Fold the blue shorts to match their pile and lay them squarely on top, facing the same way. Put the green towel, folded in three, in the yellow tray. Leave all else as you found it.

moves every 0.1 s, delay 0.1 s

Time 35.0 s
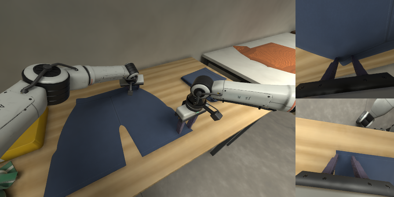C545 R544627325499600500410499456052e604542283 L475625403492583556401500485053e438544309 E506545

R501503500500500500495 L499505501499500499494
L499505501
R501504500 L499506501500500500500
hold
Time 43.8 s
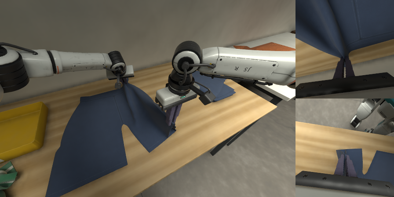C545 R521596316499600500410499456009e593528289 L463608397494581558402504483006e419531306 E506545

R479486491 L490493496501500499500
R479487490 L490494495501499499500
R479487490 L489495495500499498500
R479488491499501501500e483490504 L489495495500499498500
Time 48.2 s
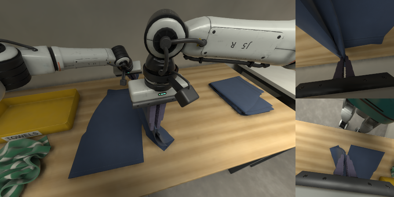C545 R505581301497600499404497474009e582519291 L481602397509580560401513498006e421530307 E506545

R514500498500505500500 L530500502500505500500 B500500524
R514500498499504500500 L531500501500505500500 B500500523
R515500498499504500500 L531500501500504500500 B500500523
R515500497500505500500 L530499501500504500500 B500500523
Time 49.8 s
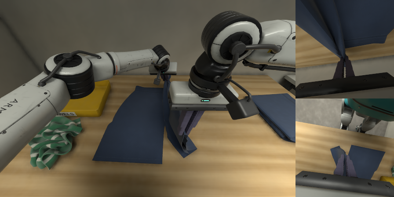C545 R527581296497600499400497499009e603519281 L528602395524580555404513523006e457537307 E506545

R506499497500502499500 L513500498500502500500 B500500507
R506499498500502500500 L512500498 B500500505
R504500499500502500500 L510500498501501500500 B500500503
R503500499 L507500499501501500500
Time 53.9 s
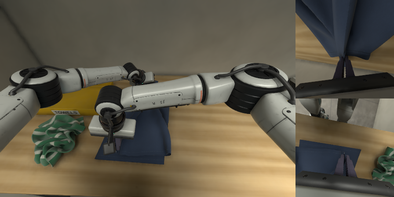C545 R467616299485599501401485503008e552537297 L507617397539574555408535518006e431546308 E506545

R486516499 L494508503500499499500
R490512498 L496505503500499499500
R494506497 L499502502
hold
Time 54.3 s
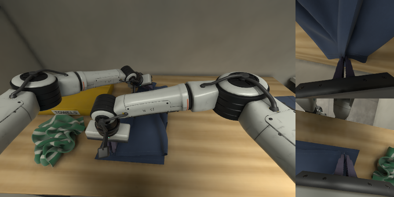C545 R462622299484599501401484504008e547542296 L505620398540573555409537517006e429548308 E506545

hold
R499500498499499501500
R498500498499500501510 L501500502501500499505
R496500497499500501503 L500499502
R495500496499499501514 L498499501501500500516
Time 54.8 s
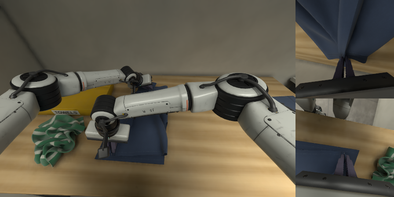C545 R462623299483599501401483504008e547542296 L505620398540573555409537517006e429549307 E506545

R496500499 L497499500
R496501500500500500522 L497500500500500500511
R496501499 L497500500
R496501499500500500528 L497500500500499500512
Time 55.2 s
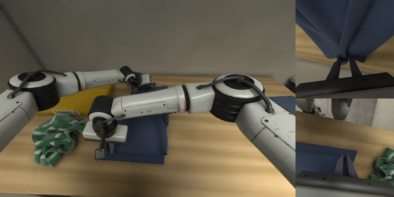C545 R460623298482598500402482503011e545543296 L504620398540573556409537517032e428548307 E506545

R496501499 L497500500
R497500499 L498499500
hold
R500500500
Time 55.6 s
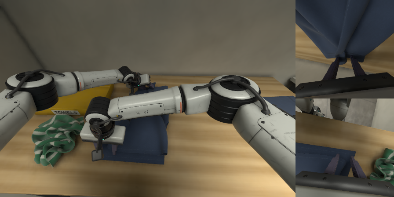C545 R458623297483598500402483503045e543543295 L502620398540573556409537517045e427548307 E506545

hold
hold
R500494500 L492501500500501503500
R501486500 L483502501500501506500
R504479500 L476502502500500508500
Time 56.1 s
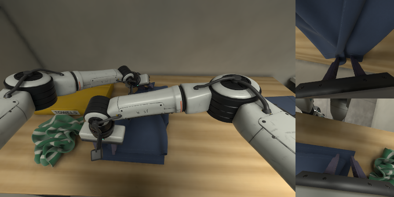C545 R458621297482598500402482503045e543543295 L500620398538574556408534517045e427548307 E506545

R507476500501500500500 L474502503500500510500
R511477501501500499500 L477501503500500508500
R514479501500500498500 L482501501500500506500
R520481502 L486500501500500504500
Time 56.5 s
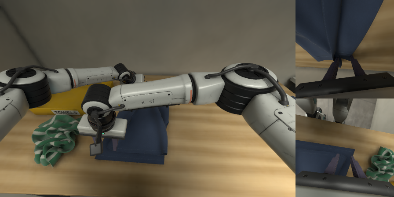C545 R462611298483599501401483503045e547537296 L490621399529578556404523518045e424545307 E506545

R524483503499500499500 L488499501500500504500
R528485503499500498500 L490499501500500504500
R529486503 L491500500500500504500
R528488503500500498500 L491500500500500503500
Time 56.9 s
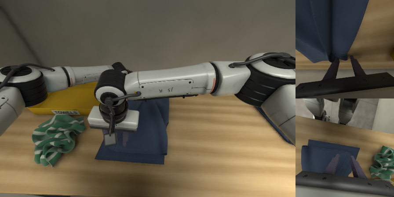C545 R473604299485599501401485503045e556532297 L485620400524579556403517518045e423544307 E506545

R528490503 L492498500500500502500
R527491503500500498500 L492495499
R528492502 L492493499
R528493501499500498500 L493490498
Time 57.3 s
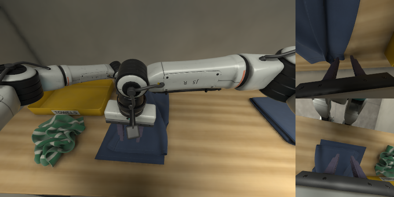C545 R483600300487599501401487503045e567529296 L481619399522580556403514518045e421543307 E506545

R529494502499500497500 L494488497
R529495502 L494486497
R529496502500500498500e524493493 L495485496
R524498501 L496486496
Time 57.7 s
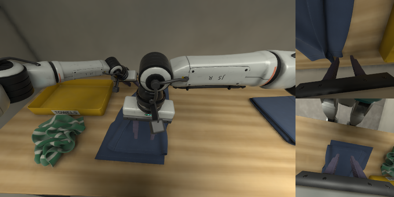C545 R498597301490599501401490503045e578527294 L478613398522580556403514518045e417539306 E506545

R517499501 L497490497
R509500501
R502500500500500499500
hold
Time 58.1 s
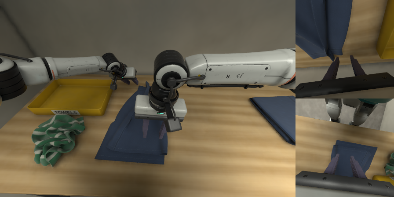C545 R504596301491600501400491503045e585526292 L477610397522580556403514518045e414537305 E506545

R500500500
R502500500 L500500500
R511500501
R522499502500500499503
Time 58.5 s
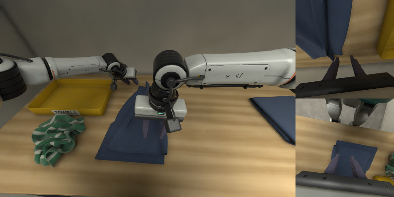C545 R505596301491600501400491503045e585526292 L477610397522580556403514518045e414537305 E506545

R535499502501500498500
R544499502501500498505
R548498503501500498500
R549498503501500498500
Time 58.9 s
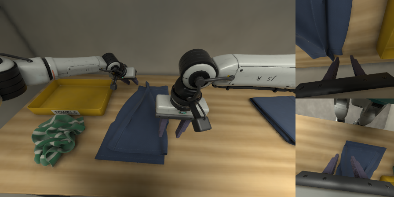C545 R521596302493600502400493503050e597526287 L477610397522580556403514518045e414537305 E506545

R549498503501500498500
R549498503501500498504e534499470
R549498503502500498500e531499468
R549499502501500498500e528501467
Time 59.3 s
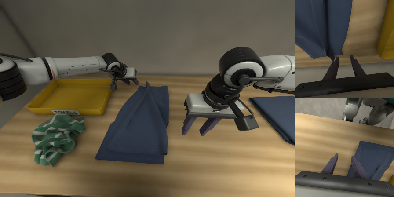C545 R540595304495600504400495503054e614526274 L477610397522580556403514518045e414537305 E506545

R549499503501500497500
R549498503501500497504
R549498503501501498500
R547498503502501498500
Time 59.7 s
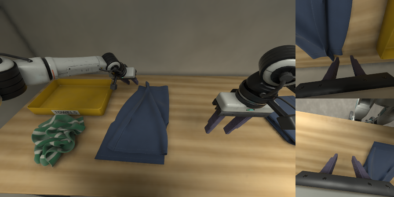C545 R562594305498600506400498503058e626528258 L477610397522580556403514518045e414537305 E506545

R538499502
R527499502500500498500
R514500501
R504500500
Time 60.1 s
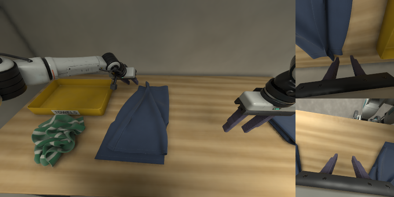C545 R580593306500600508400500503058e632530247 L477610397522580556403514518045e414537305 E506545

R501500500
hold
L500500499499500500503
L500498497497497500500
L500496493495494499510
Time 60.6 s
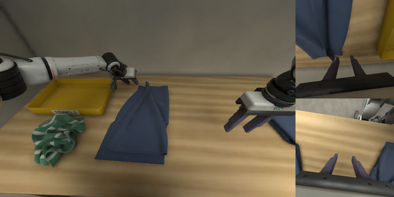C545 R580593306501600508400500503058e632530246 L477610397521581555402515517045e414537305 E506545

L502495489492491498500
L502494486490489497509
L503493484488487497500
L503495483488487497506
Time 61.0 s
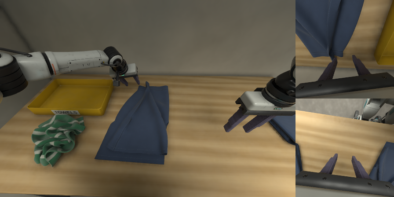C545 R580593306501600508400500503058e632530246 L477607392517587547402519500062e416534306 E506545

L503496483488487497500
L502497483488488497507
L504497482488488497500
L504498482488487498507
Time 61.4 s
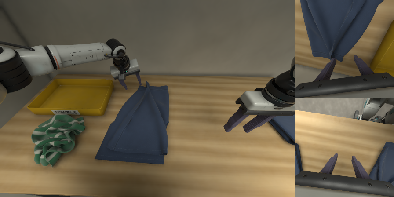C545 R580593306501600508400500503058e632530246 L479605385513593535404521480075e419532306 E506545

L504499482488487498500
L505499482488487497507
L505500482488488497500
L505500481489488497503
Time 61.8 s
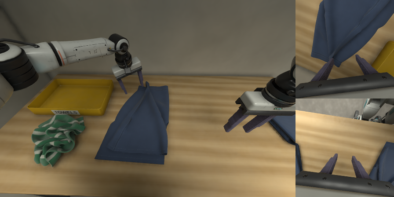C545 R580593306501600508400500503058e632530246 L481605376512598519413519455089e423531307 E506545

L506501481490486497500e501497499
L506501481491485496504
L507502480491486496500
L508503480491486496503
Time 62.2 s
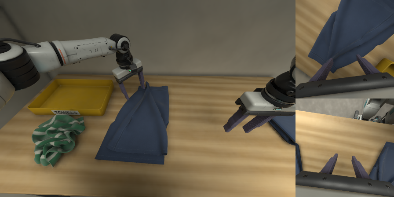C545 R580594306501600508400500503058e632530246 L483605368514599507426515435096e424531308 E506545

L509504479492485496500
L510505479492485496503
L510506479492485496500
L509507481492485496504
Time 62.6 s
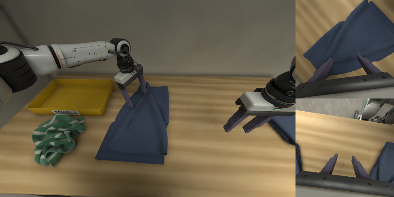C545 R580594306501600508400500503058e632530246 L487607359519598499441511420102e421532307 E506545

L509508482492485496500
L508510484492486496500
L506514486493488496500
L504517489495491497500
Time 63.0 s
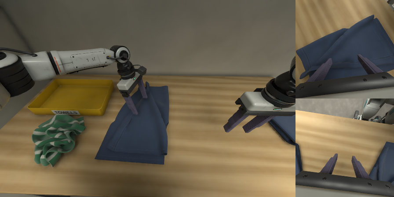C545 R580594306501600508400500503058e632530246 L491611351526596492464502407106e418535306 E506545

L503520493497495499500
L502520496
L500513498
L500504499
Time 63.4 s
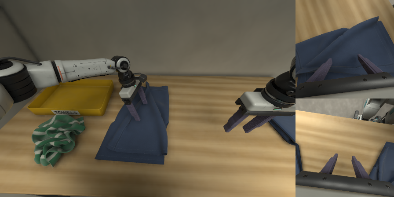C545 R580594306501600508400500503058e632530246 L492620348529595490470499405106e417540306 E506545

hold
L500500500
hold
L500501500
L500503500
L500503500
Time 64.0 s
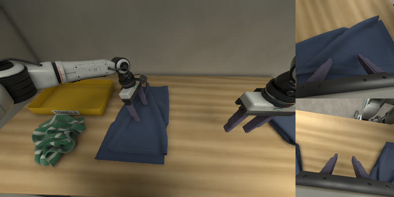C545 R580594306501600508400500503058e632530246 L492620348529595490470499405106e417540306 E506545

L500503500
L500503500
L500503500
L500503500500500499500
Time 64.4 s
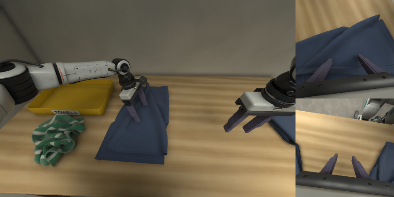C545 R580594306501600508400500503058e632530246 L492622348529595490470499405106e418541306 E506545

L500503500
L500503500
L500503501
L500503501
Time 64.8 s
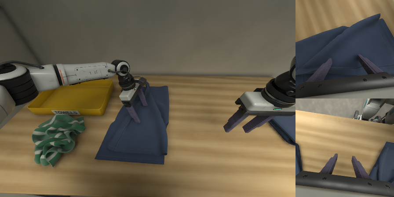C545 R580594306501600508400500503058e632530246 L492623348530595490470500405106e417542306 E506545

L500503500
L500503500
L500503500
L500503500
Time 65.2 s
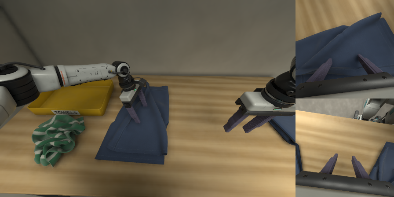C545 R580594306501600508400500503058e632530246 L492624348530595490470500405106e418543306 E506545

L500504500501501500500
L500504500
L500504500500500500500
L500505500
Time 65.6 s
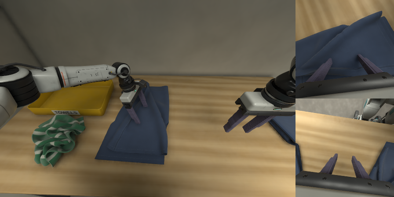C545 R580594306501600508400500503058e632530247 L492625348530595491469500405107e418543306 E506545

L500500500
hold
hold
hold
